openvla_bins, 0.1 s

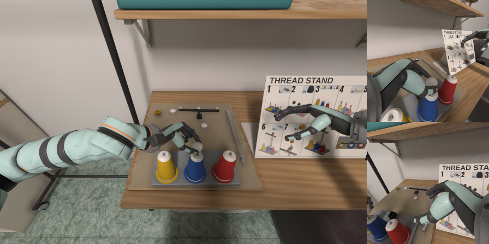R 257 11 368, -76 40 51, 11 -71 70, 60, tips 13 3 105, 18 75 105, 3 76 105. L 34 65 391, 74 59 31, -26 69 -68, 13, tips 13 -22 105, 13 -57 105, 5 -38 53. Base. Head 0 31. Camera 1273, 0 -71 -71

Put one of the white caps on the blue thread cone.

128 128 128 128 128 128 191 128 128 128 128 128 128 128 128 128 128 129 128 128 127 128 0 128 131 129 128 126 129 128 128 128 128 128 128 128 128
